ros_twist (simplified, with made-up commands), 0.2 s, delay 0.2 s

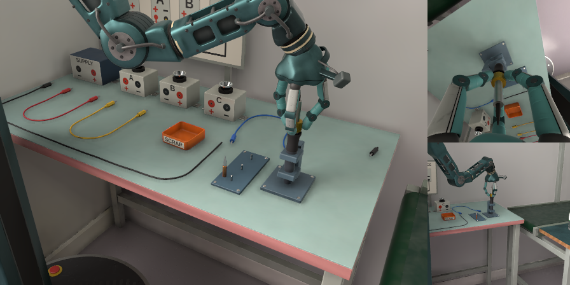R 578 -130 958, 1 0 -100, -100 2 -1, 24, tips 0 -20 153, 18 10 153, -17 10 153. Camera 329 -806 1320, 11 86 -51, 99 -12 2

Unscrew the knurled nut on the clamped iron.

twist: {linear: {x: -0.002, y: 0.003, z: 0.003}, angular: {x: -0.02, y: 0.00, z: 2.03}}
gripper: {position: 0.007}
thumb: {thumb_x: 0.000, thumb_y: 0.020, thumb_z: -0.004}
index: {index_x: -0.019, index_y: -0.012, index_z: -0.008}
middle: {middle_x: 0.017, middle_y: -0.011, middle_z: -0.009}
